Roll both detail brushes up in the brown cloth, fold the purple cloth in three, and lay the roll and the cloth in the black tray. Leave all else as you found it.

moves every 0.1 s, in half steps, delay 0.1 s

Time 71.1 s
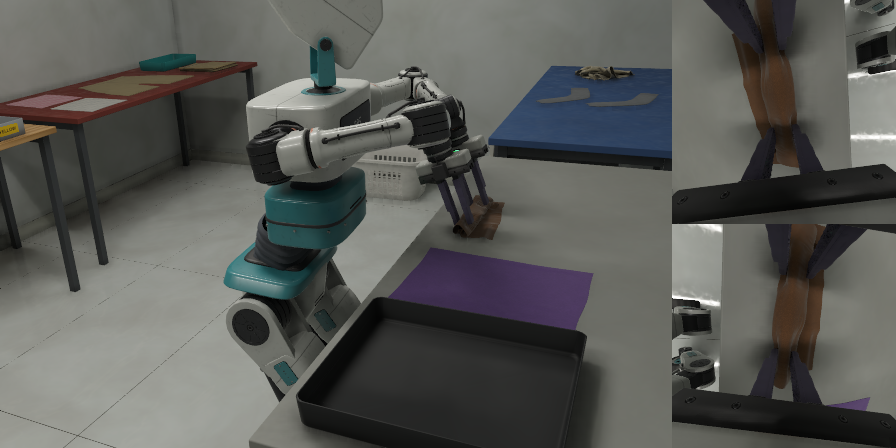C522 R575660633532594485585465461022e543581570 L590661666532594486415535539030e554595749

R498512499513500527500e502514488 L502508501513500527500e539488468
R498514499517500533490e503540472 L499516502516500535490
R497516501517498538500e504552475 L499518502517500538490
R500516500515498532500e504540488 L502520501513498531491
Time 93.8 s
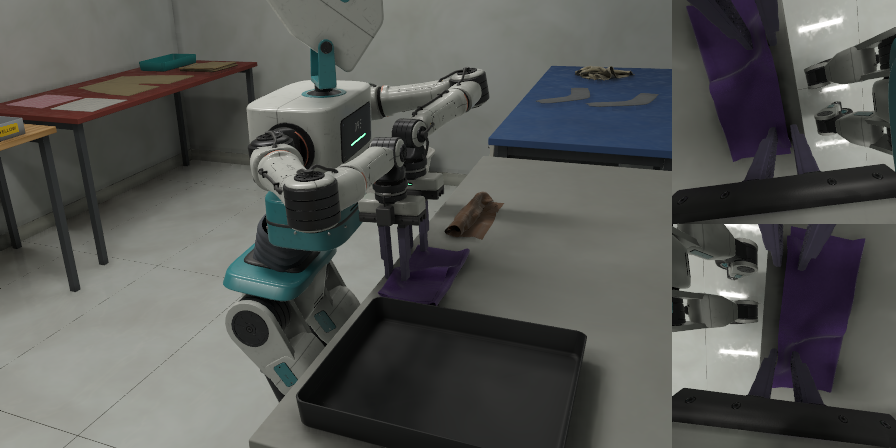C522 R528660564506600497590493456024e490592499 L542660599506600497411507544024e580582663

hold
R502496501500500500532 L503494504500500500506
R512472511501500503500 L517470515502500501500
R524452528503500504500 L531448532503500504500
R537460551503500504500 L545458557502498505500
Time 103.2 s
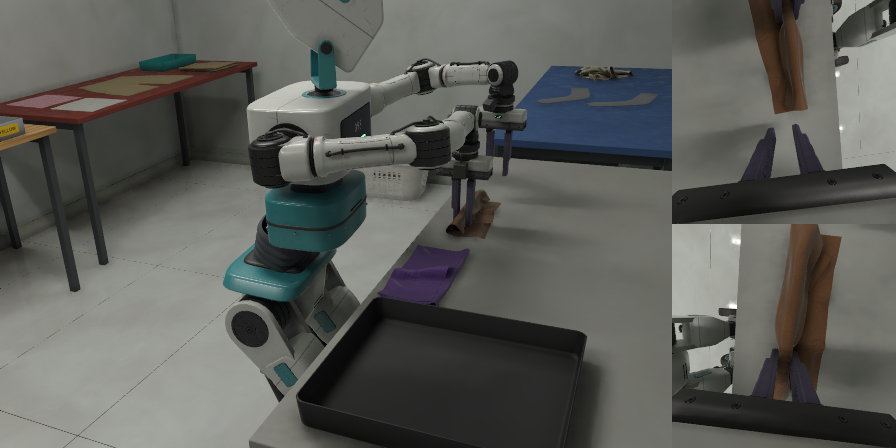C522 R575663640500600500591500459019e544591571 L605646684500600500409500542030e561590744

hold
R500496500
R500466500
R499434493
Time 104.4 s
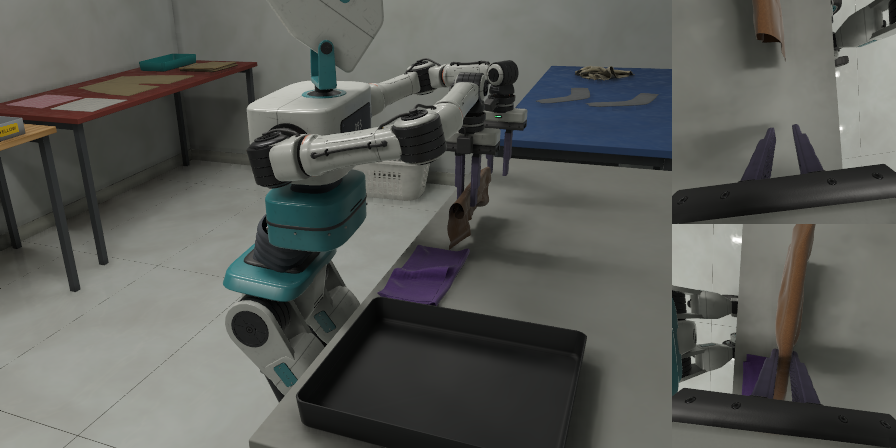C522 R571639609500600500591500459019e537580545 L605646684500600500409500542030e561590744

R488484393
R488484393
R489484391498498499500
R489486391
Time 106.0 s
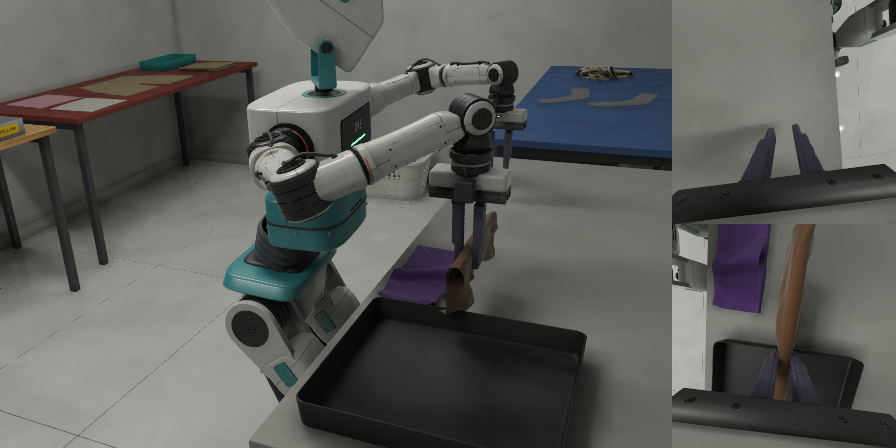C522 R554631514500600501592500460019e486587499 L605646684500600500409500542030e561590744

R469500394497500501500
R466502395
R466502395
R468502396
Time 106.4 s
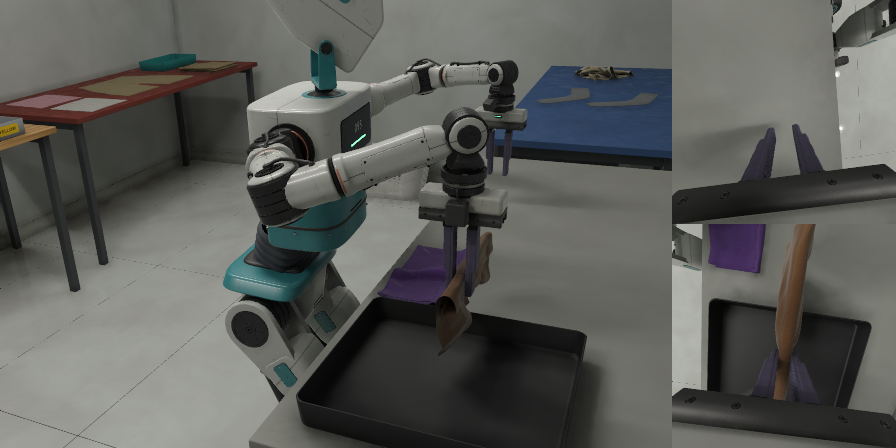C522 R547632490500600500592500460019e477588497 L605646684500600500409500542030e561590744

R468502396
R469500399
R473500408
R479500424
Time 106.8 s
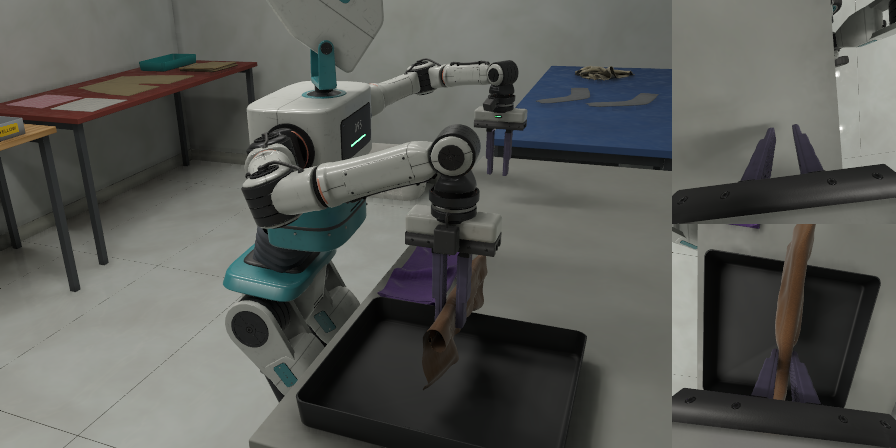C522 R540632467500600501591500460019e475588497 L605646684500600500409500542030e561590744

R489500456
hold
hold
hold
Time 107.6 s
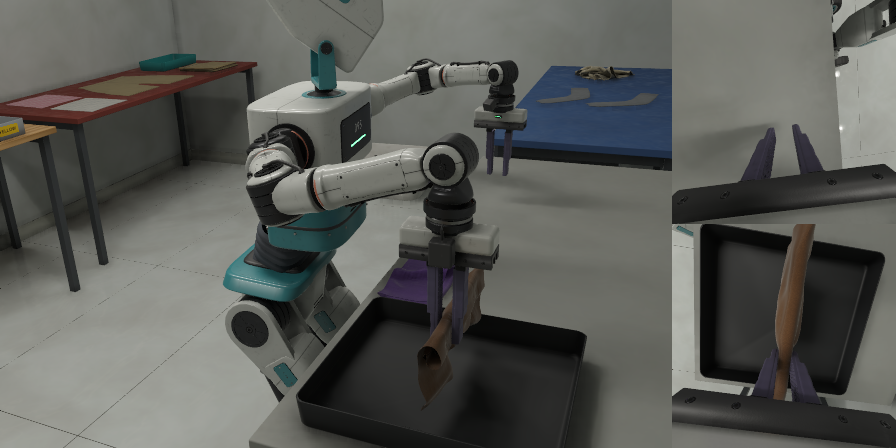C522 R538632459500600499592500460019e477588497 L605646684500600500409500542030e561590744

hold
hold
hold
hold
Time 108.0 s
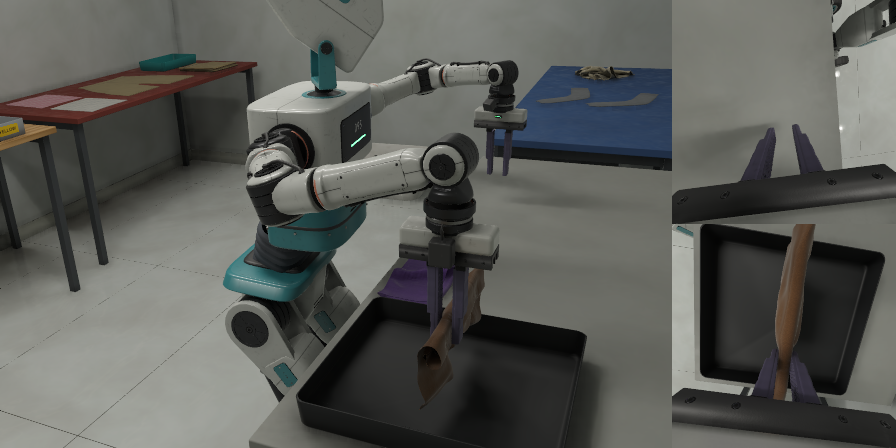C522 R538632459500600499592500460019e477588497 L605646684500600500409500542030e561590744

R505526496494500486500
R507552495489500474500
R493564501490500475500
R477564510495500484500
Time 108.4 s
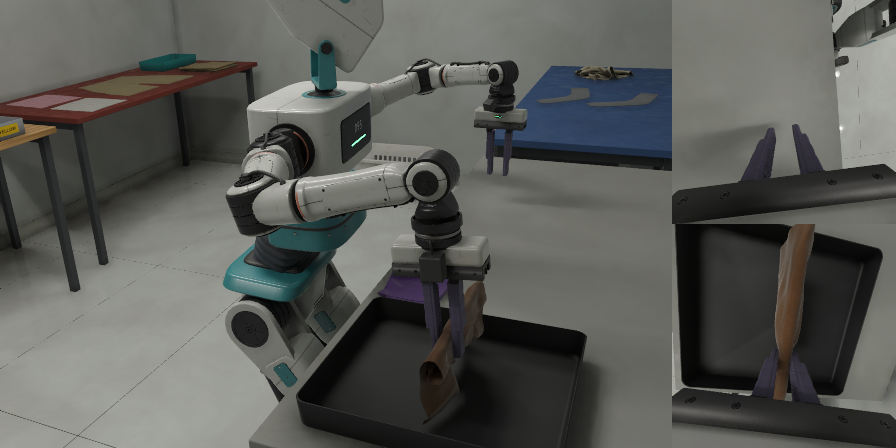C522 R539640459512599494591487460019e468591496 L605646684500600500409500542030e561590744

R455558522502500501500
R439548527509500518500
R442536526515500528500
R452528523517500533500
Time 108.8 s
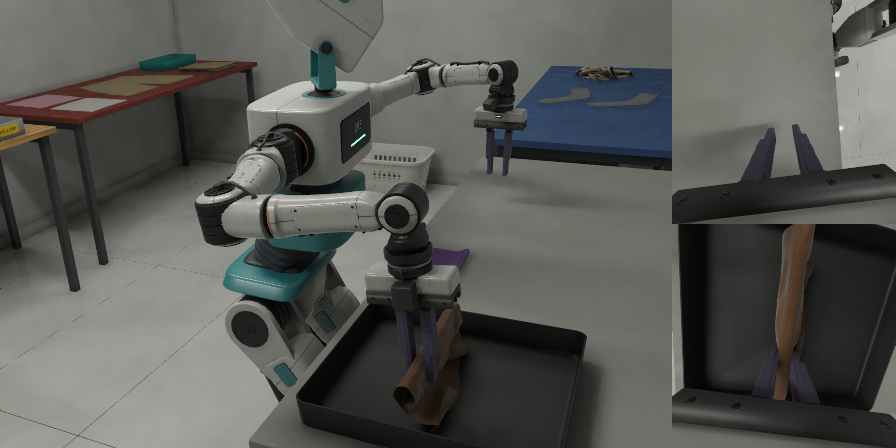C522 R528652463507600496591492460019e455596497 L605646684500600500409500542030e561590744

R461520518516500535500
R468516515514500534500e553494498
R470512514514500534500e555494499
R471510512514500534500e558498501
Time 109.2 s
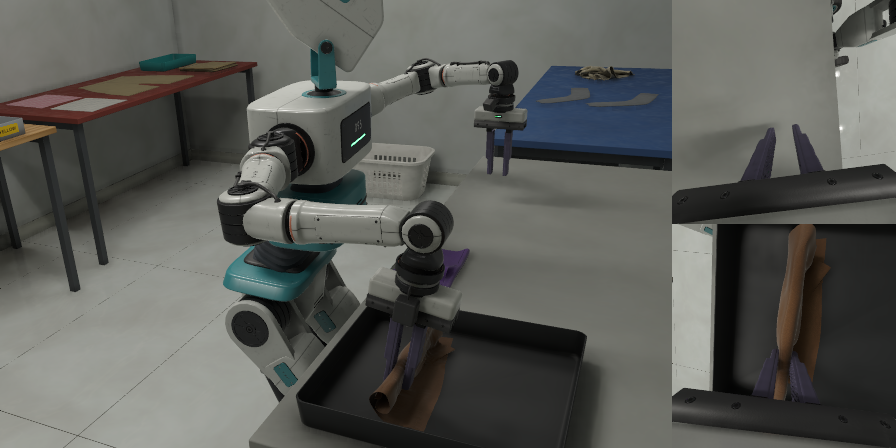C522 R520656467482598508590520460019e464595496 L605646684500600500409500542030e561590744

R474508511515500532500
R476508512517500533500
R475508514517498533500e569488511 Le500498500
R477506513514498534500e575470516
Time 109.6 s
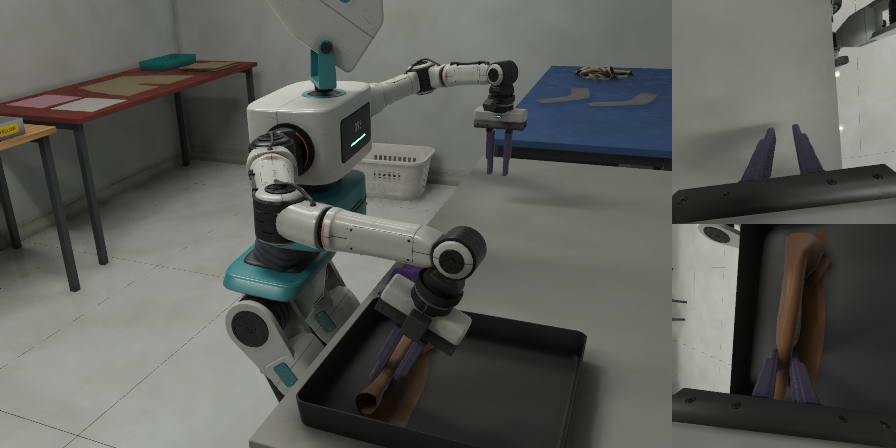C522 R514658470457588520581547465019e477596497 L605646684500600500409500542030e561590744

R479502510513500531500e581474522
R480502508512500529512e586486526
R486498502508500520500e558496523
R495494497501500507522e525498508
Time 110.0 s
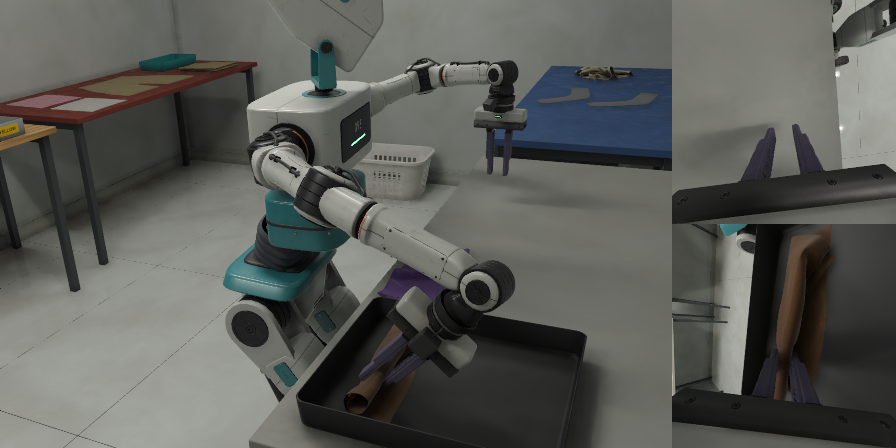C522 R510659472439574527568567471019e495591501 L605646684500600500409500542030e561589744

R498494499e504496500
R504498497498500499510e504496502
R506500497e515496506
R509500496
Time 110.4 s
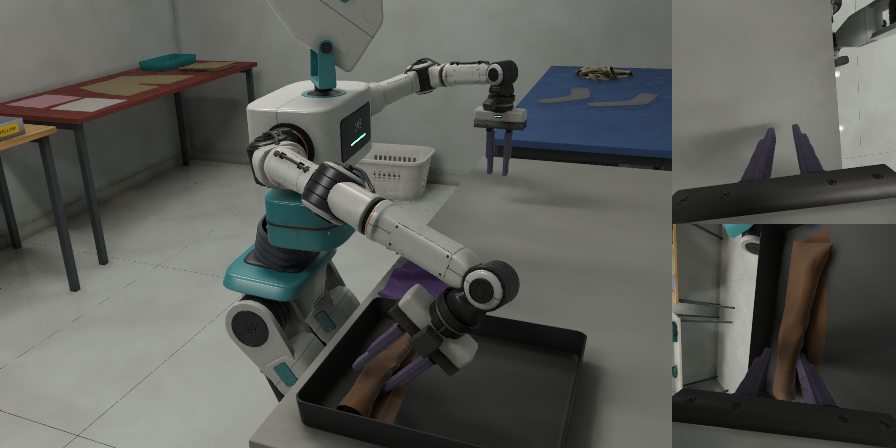C522 R510657472438573527567568470044e498590503 L605646684500600500409500542030e560589744

R509498496
R509496496e522506509
R514488494497500492500
R520480492494500486500
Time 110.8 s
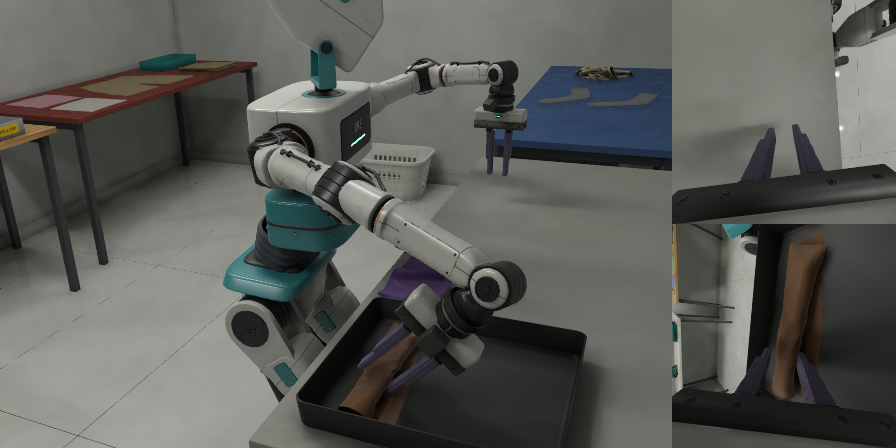C522 R512656471438574527567568470044e503591505 L605646684500600500409500542030e561590744

R512484495495500488500
R504494497497500494500
hold
hold
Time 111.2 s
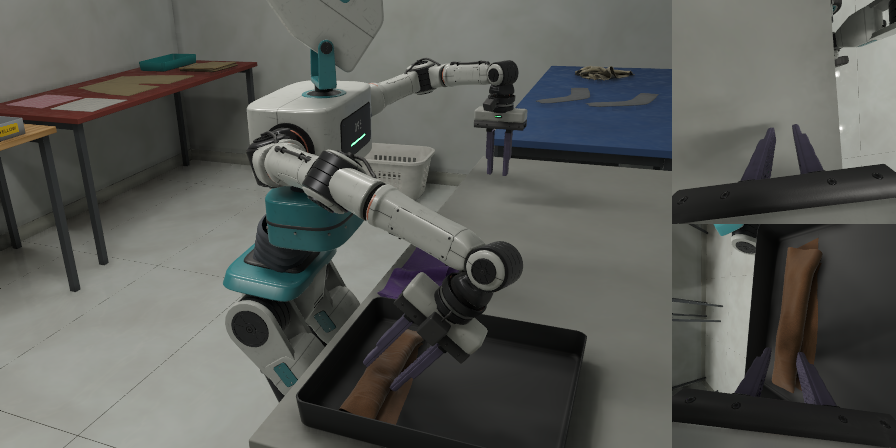C522 R514653470444579525572561468044e499586504 L605646684500600500409500542030e561590744

R508478502493500483485e444472482 L503500477500498500500
R520454506484498465500e385456470 L504500453
R530446516483498460500e384468476 L503498441501498498500
R558464544486498466500 L508498428501496498500
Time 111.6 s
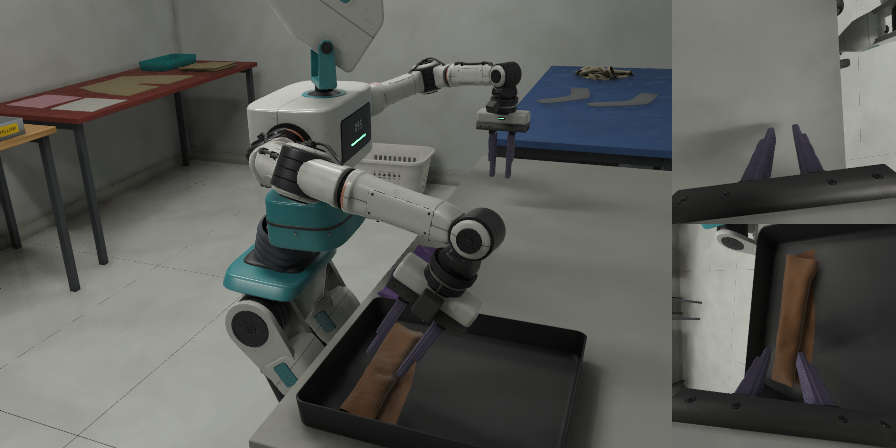C522 R517647471458589518582545464044e486580500 L605646677500600500409500541030e564589740

R585482571491498478500 L512500412500496500500
R596494585496496487500 L512502403499496502500e547482427
R595502590497496487500 L510500402498496499500
R594504589497496487500 L510498402498496499500
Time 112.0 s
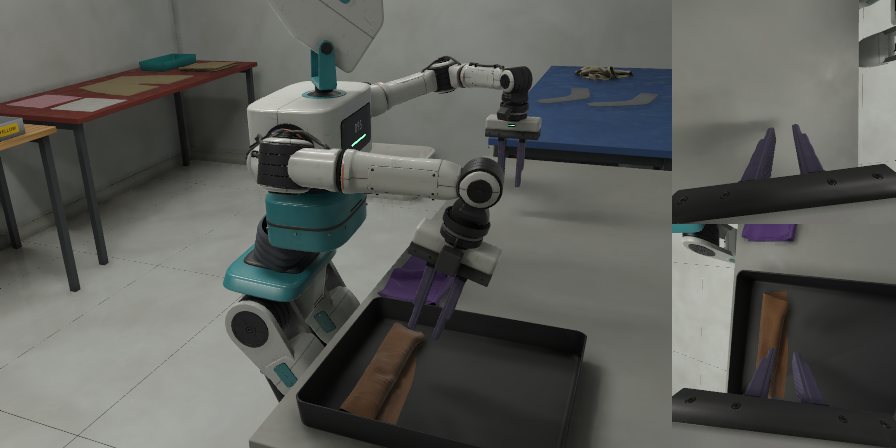C522 R535643486473596510589529464029e480577500 L608646658499600501408499538030e574586727

R594504589498496490500e557480520 L510498402498496499500
R595504590498496490500e563480526 L510500402500496500500
R594504589497496487500e562484528 L510500402500496500500
R593504586497496487500 L510500402498496499500
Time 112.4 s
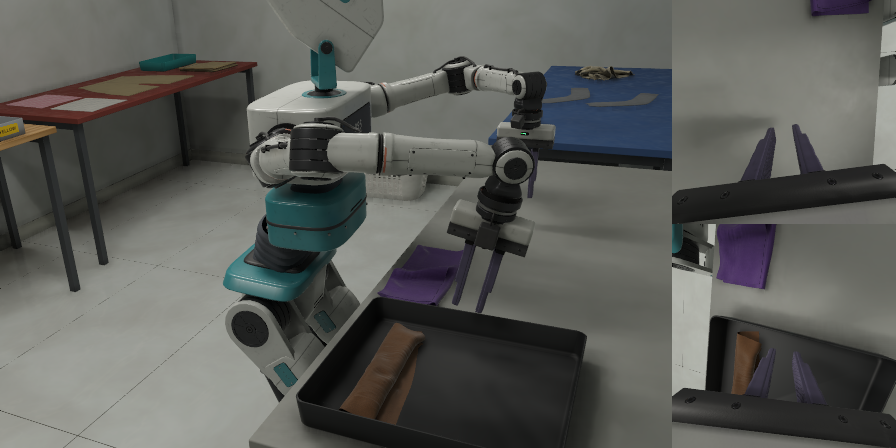C522 R556644506481598507592520466029e492573504 L610645636499600501406499535030e582583708

R595502587497496487500 L510498402499496497500
R595502587497498487500 L510500402499496497500
R595502587497498489500 L510498402498496499500
R595502587497496489500 L510498402498496499500
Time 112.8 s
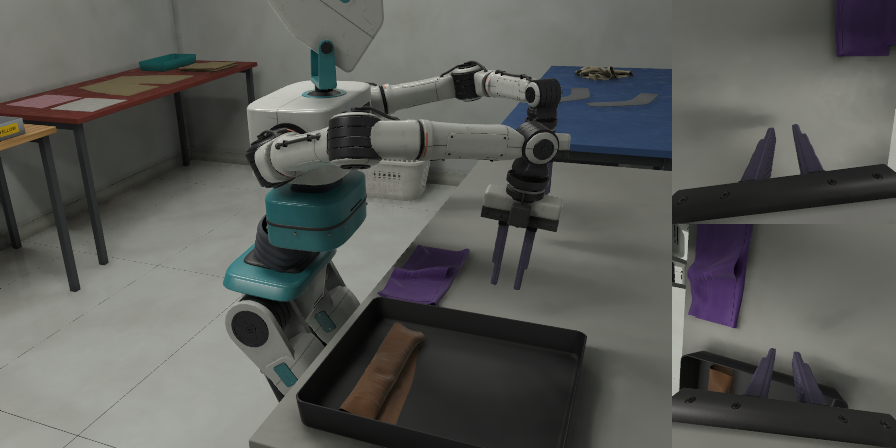C522 R577644525489599504594512468029e508571513 L612645614500600501405499532030e584583686

R593504586497496487500e568498564 L511500404498496499500e483498397
R589506584497496487500 L510508411e474502401
R582512576497496489500 L510516424499498497500
R559534555497498492500 L507532452
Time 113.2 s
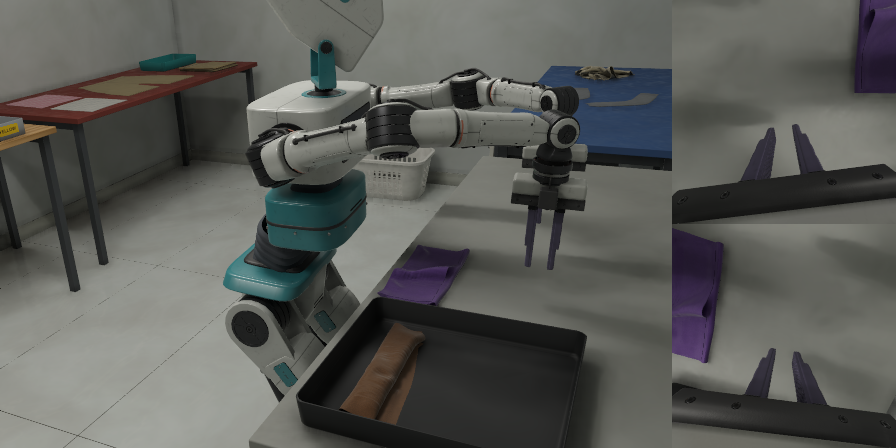C522 R597645544497600501595504471029e524572527 L614646594499600500405499530030e581584663

R533546528498498495500 L503540477
R513530509 L503526490
R504510502
hold
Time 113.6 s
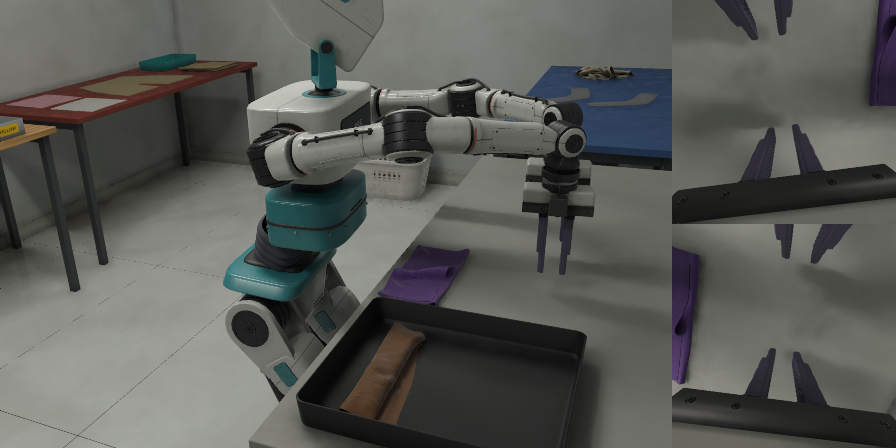C522 R603652550499600500596501472029e531576535 L615652589500600500404500529030e578588654

hold
L502500501
hold
hold
L502500501
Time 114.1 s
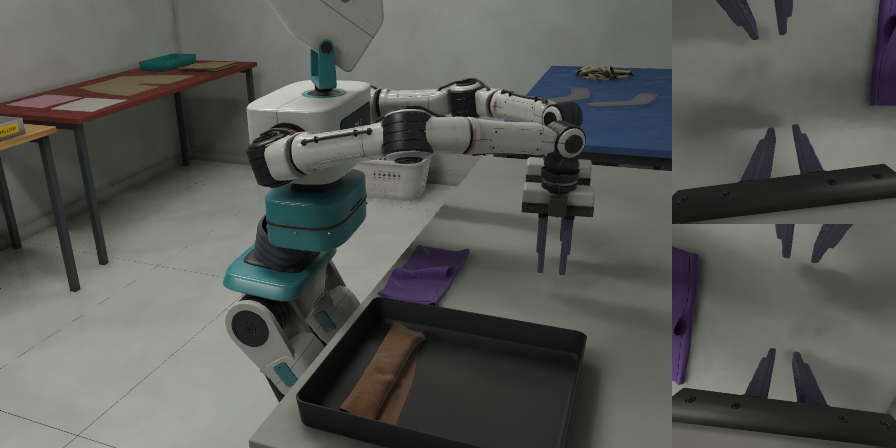C522 R603652550500600500596500472029e531576534 L615652589500600500404500529030e578588654

hold
hold
hold
B496500499
B487500496
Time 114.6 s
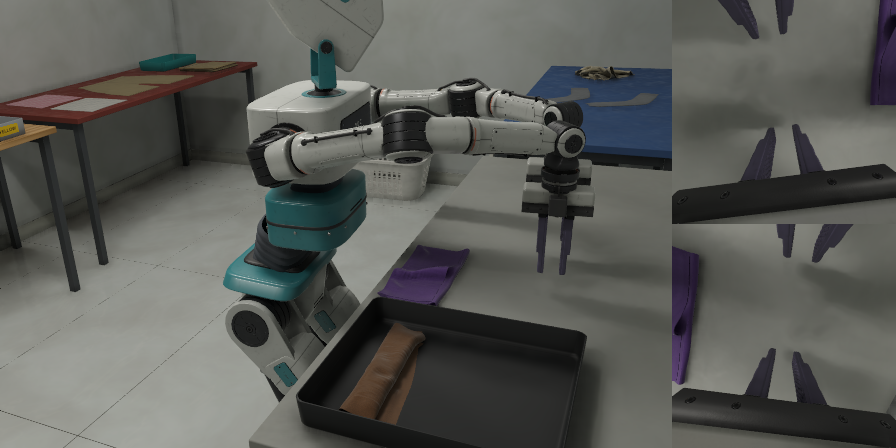C522 R603652550500600500596500472029e531576534 L615652589500600500404500529030e578588654

B473500491
B461500487
B451501484
B444501481
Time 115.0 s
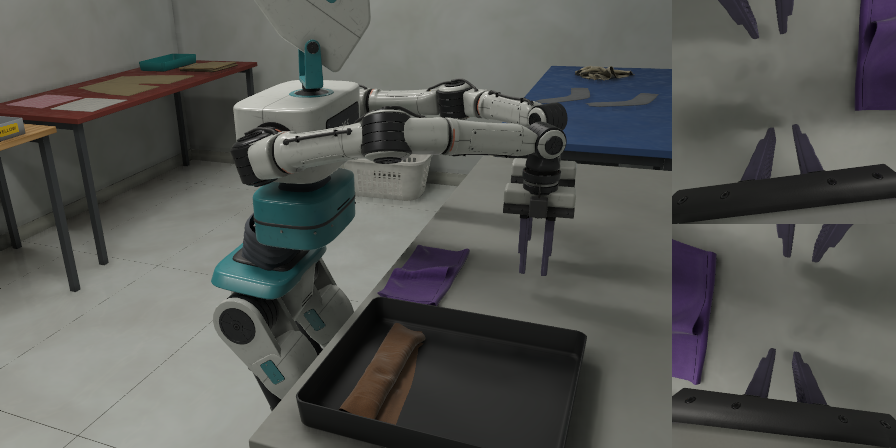C522 R591652550499600500595501469029e518576537 L604652589500600500405500532030e569588655

B439501480
R498498499 L498498499 B439501480
B441501481
B447501482
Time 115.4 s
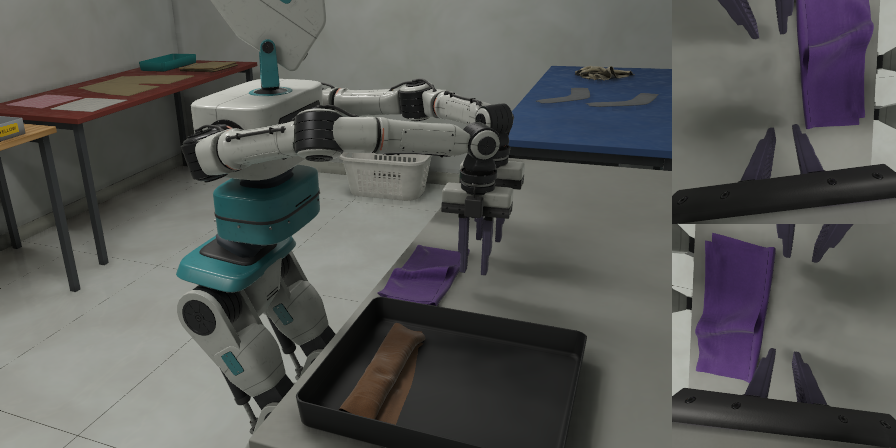C522 R562652553500600500593500464029e488576544 L577652591500600500407500537030e545588659

R502502501 B455501485
L502502501 B466501488
R502502501500500500500 B478500492
R503502499 B491500497
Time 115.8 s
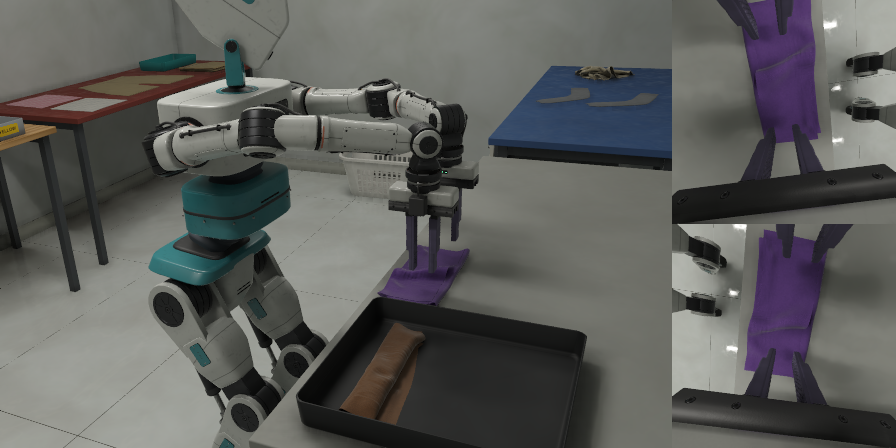C522 R539652557500600500591500459029e465576551 L556652594501600500409500542030e528588664

hold
hold
hold
hold
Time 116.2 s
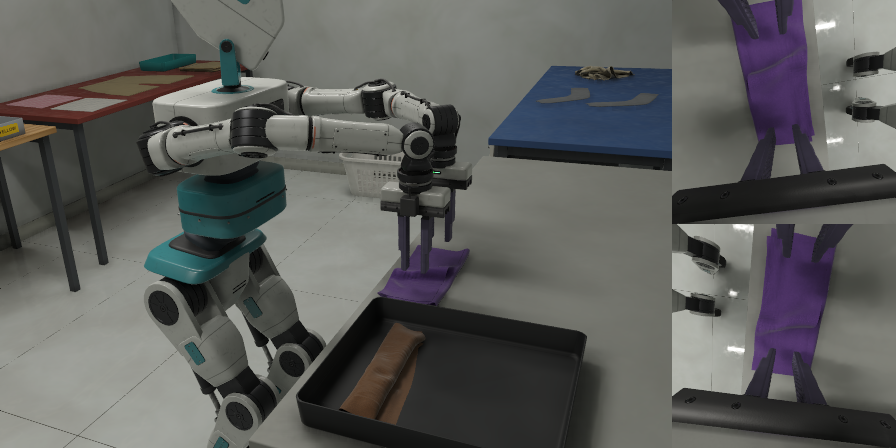C522 R537652557500600500591500459029e462576551 L554652595500600500409500542030e526588664

hold
hold
R497528496 L497528496
R496556495 L494556495
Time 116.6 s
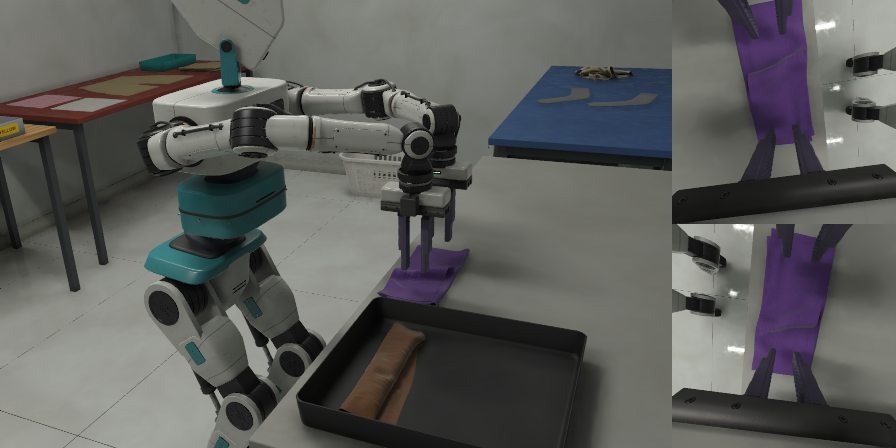C522 R536652557500600500591500459029e462576551 L554652595500600500409500542030e526588664

R496558495 L496558495
R496540500 L496540500
R480520508 L480520508
R465506516 L465506516500498500500
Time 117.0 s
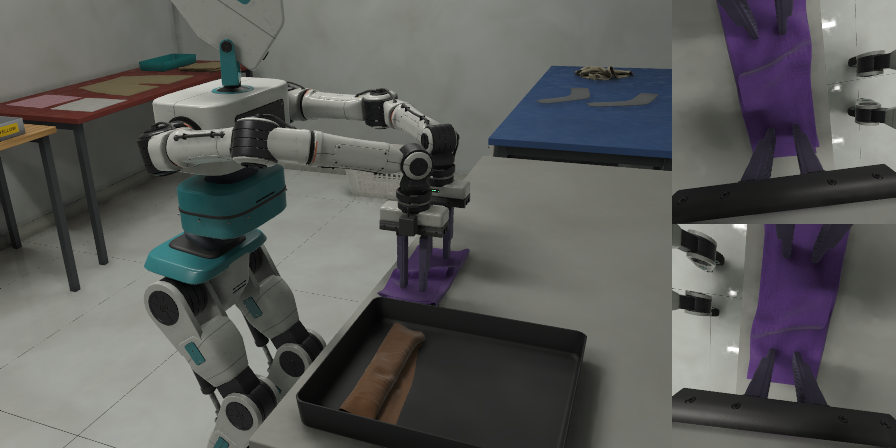C522 R535663557500600500591500459029e462581550 L552663594500600500409500542030e526594664

R452504523 L455502522
R449504525 L451502524e519490537
R452504523 L454502524e515486532
R460500517501502498540 L461498518500500500540e511492526
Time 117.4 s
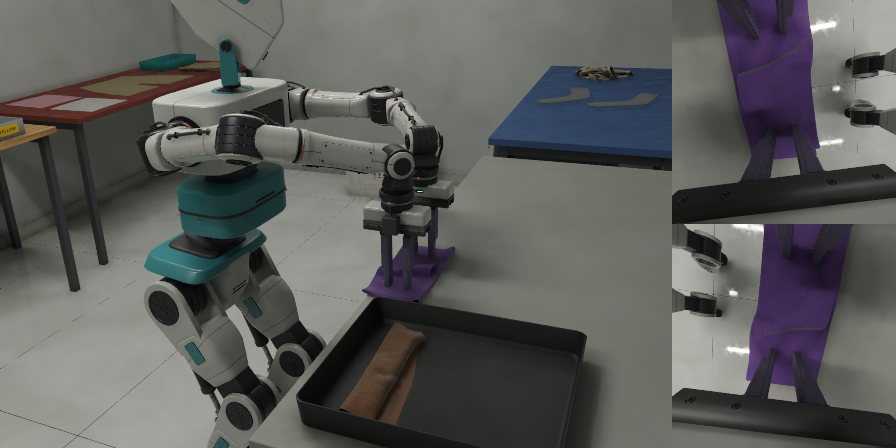C522 R527663561501600499591499459029e456577544 L543664598501600500409501542030e530593672

R472480510496502487540 L473478513493500487540e513480531
R481460506487500473540 L482460509487500473540e512462538
R482462509483500467540 L482462509485500468540
R479480510485500468540e448458487 L479480510485500468535
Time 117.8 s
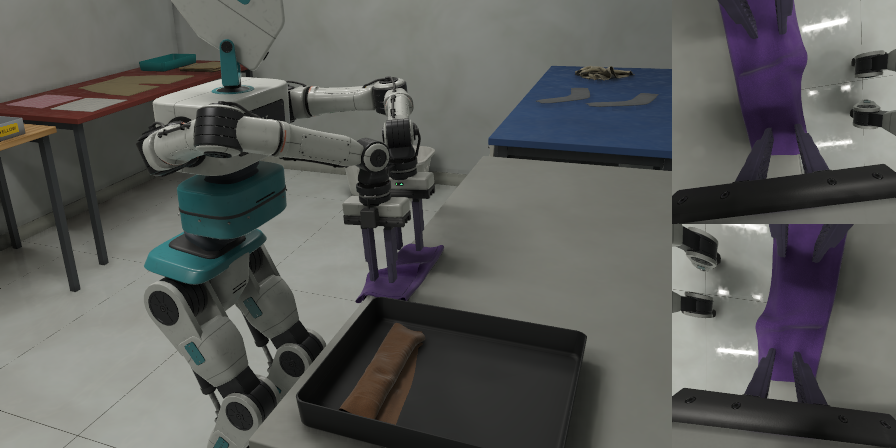C522 R520659563511599495590487458040e446570539 L537659601511599495410513541049e533587680

R479492510485500468522e452476484 L479492510485500468500
R476494512485500468500e457500478 L477494510485500468500
R476496512485500468500e466510478 L477496510485500468500
R478500511483500467500e478514482 L477502510486500466500
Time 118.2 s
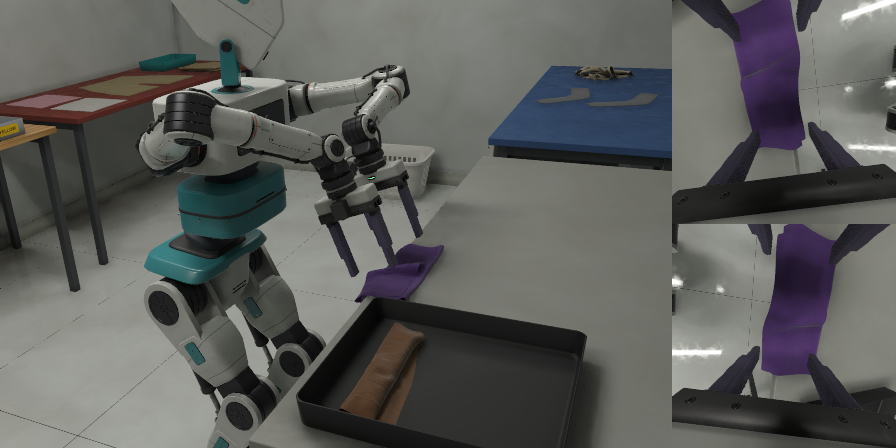C522 R515656566536592483583460462083e435565535 L532656603536592483417540538084e534582684

R482518509483500467500e493544478 L482518509486500466500
R488536505486500466500e507566479 L488536505485500468500
R509556496487500469500 L505560496486500470500
R528568490488500471500e533592492 L524572488487500473500
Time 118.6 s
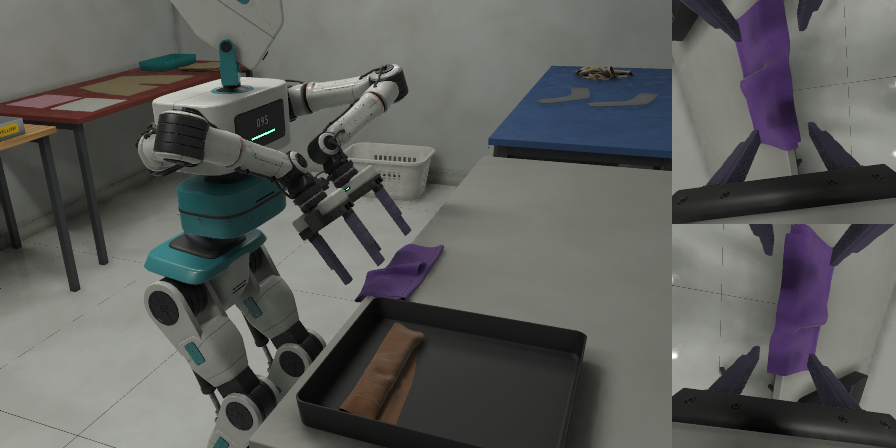C522 R511660568558577473570436468083e433574531 L528660605558577473430564532084e532582679

R548548482490500479500e520580492 L546550481491500482500
R553516476495500488500e508540497 L553516476495500488500
R536486483 L538484483
R514468494 L512468495
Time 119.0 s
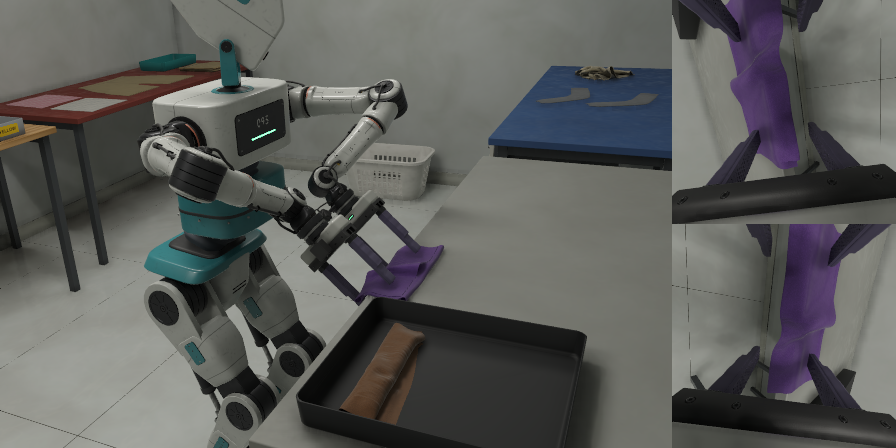C522 R520670564569565468559424473083e438589530 L537670601570565469441576527084e531590674

R503462499 L502462501
R500462500498500499460 L500464500500500500460
R500462500498500499460 L500462500500500500460
R497464501500500500460e488472498 L496464500500500500460
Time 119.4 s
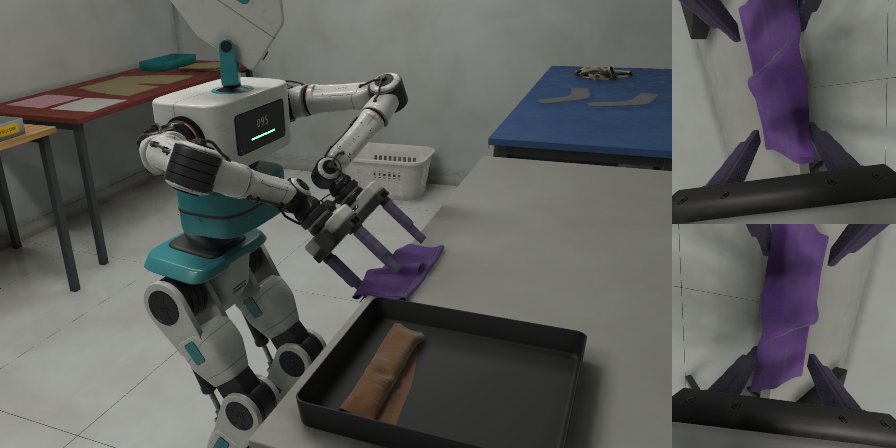C522 R521662563569564468559423473083e437585530 L539662600570564468442577527084e531586676

R492478503500500500460 L491480504
R488498505500500500460 L486500506500500500460
R483516507500500500463 L485514508500500500463
R482522509 L482522509
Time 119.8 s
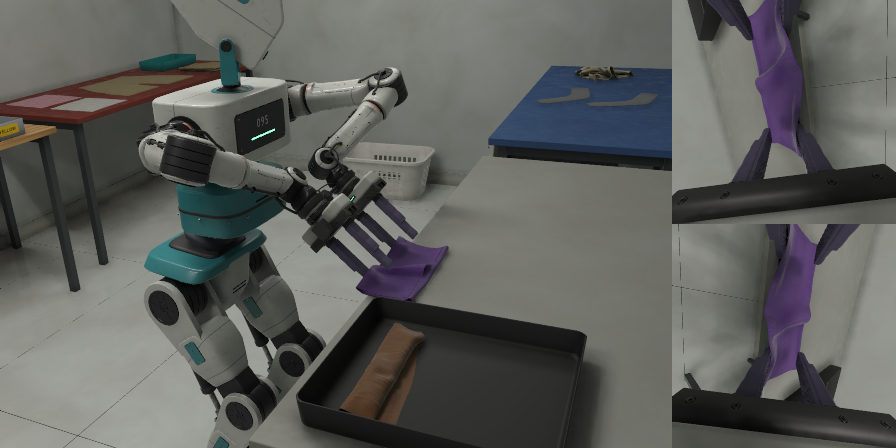C522 R520658564569564468559424473043e435582530 L537658601570564468442577527044e531583677

R482524509 L482524509
R486522506 L486522506e494506486
R492514503 L492516503500500500497e497502492
hold
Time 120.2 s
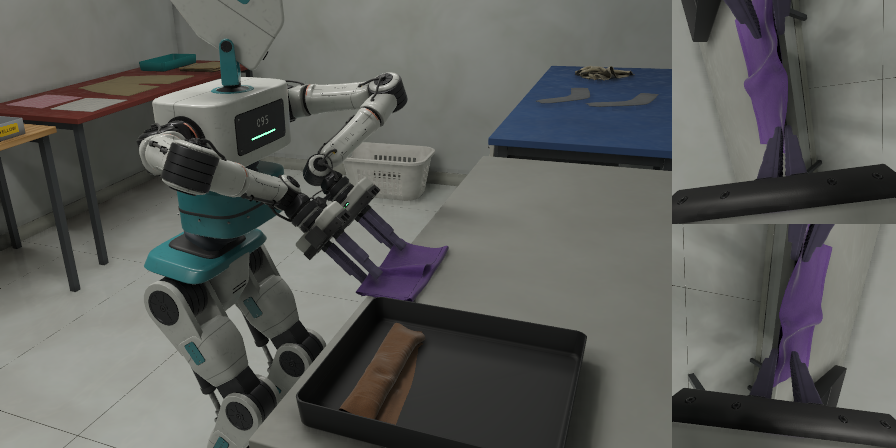C522 R516663565570564468558423473011e436586529 L533663603570564468442577527005e531586674

L499504502502500501504
R500502500500500500495 L499504502502500501495
hold
R499504502
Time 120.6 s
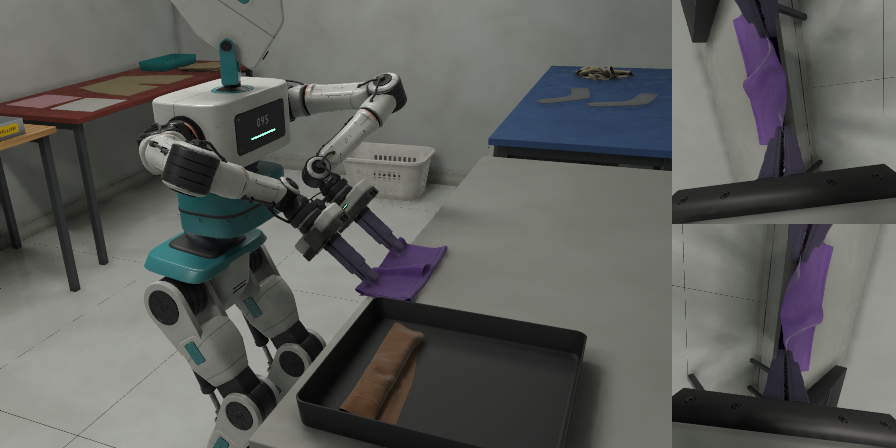C522 R516663566570564468558423474002e436586529 L533663603570564468442577527003e531586674

hold
hold
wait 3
R492504503 L494504503
R486504506 L486504506
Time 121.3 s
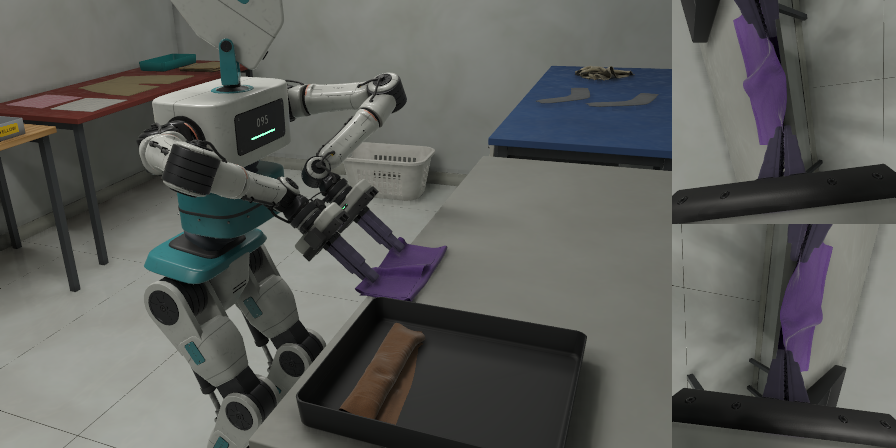C522 R516663566570564468558423474002e436586529 L533663603570564468442577527003e531586674

R480504508 L482504509
R483502507502500501514 L484504510
R491500504 L491500504
hold
